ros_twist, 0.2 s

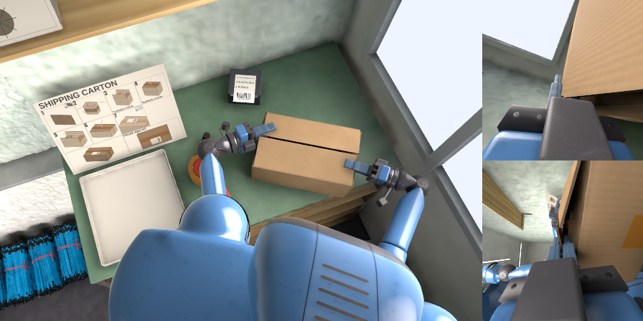R 537 12 145, -13 99 -4, 24 -1 -97, 8. L 533 286 145, 77 -63 -7, -19 -13 -97, 8. Base. Camera -58 82 1416, 32 18 -93, 47 -88 0

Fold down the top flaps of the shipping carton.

right_twist: {linear: {x: 0.016, y: -0.005, z: 0.000}, angular: {x: 0.00, y: -0.02, z: 0.10}}
right_gripper: {position: 0.006}
left_twist: {linear: {x: -0.014, y: -0.005, z: 0.001}, angular: {x: 0.01, y: 0.01, z: 0.11}}
left_gripper: {position: 0.000}
cmd_vel: {linear: {x: 0.000, y: 0.000}, angular: {z: 0.00}}
